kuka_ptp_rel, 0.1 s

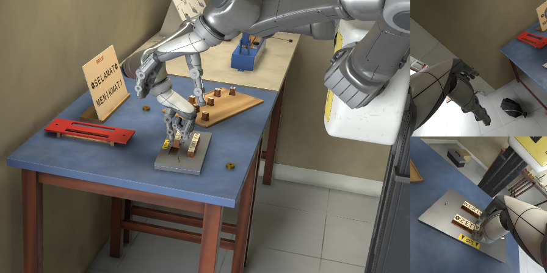R joints 79 29 -88 72 -64 91 52, 522 -32 43, 7 0 -100, -100 -4 -7, 4, tips 16 36 134, 18 63 135, 7 48 68, -11 47 60. L joints 34 134 -27 144 93 -40 54, 445 400 333, 0 0 -100, -100 0 0, 104, tips 9 10 133, 25 -112 135, 6 -113 135, -11 -113 131. Torso joints 682. Base. Camera 152 1683 815, 15 -90 -40, -97 -21 9

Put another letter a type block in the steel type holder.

R: PTP_REL {A1 -0.16, A2 -0.44, A3 -0.07, A4 -1.25, A5 0.63, A6 0.90, A7 -0.81}
R: GRIP(0.0)
